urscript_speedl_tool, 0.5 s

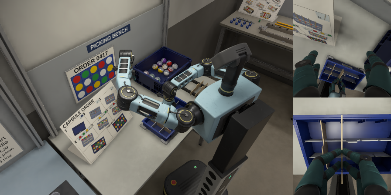R 132 1060 879, 0 100 0, 66 0 75, 0, tips 19 -7 130, 19 6 130, -19 6 131, -19 -7 130. L -116 911 983, 0 100 0, 29 0 96, 112, tips 19 66 131, 19 -66 131, -19 -66 131, -19 66 131. Base. Camera 1160, 0 72 69, 100 0 0

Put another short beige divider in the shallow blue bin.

speedl(in_tool([-0.002, 0.000, 0.073, 0.01, 0.01, -0.01]), a=5) # right
rq_move(255) # right
set_thumb([0.000, 0.000, 0.000]) # right
set_index([0.000, 0.000, 0.000]) # right
set_middle([0.000, 0.000, 0.000]) # right
set_ring([0.000, 0.002, -0.002]) # right
speedl(in_tool([0.000, 0.000, 0.000, 0.00, 0.00, 0.00]), a=5) # left
rq_move(0) # left
set_thumb([0.000, 0.000, 0.000]) # left
set_index([0.000, 0.000, 0.000]) # left
set_middle([0.000, 0.000, 0.000]) # left
set_ring([0.000, 0.000, 0.000]) # left
set_base([0.000, 0.000, 0.000])
